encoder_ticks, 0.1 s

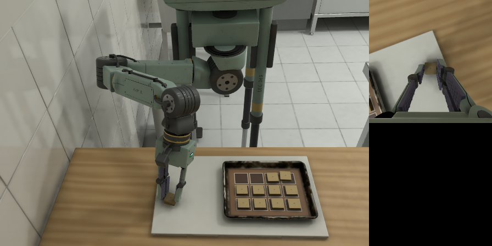R joints 82 98 -67 125 90 -95 -115, 656 -148 43, 35 -14 -93, -36 -93 0, 28. Torso joints 508. Camera 1178 -46 772, -73 -7 -68, -5 100 -6
2977,3168,1287,3465,3071,968,740,28,508

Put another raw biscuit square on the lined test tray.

2975,3171,1292,3461,3076,965,738,25,508
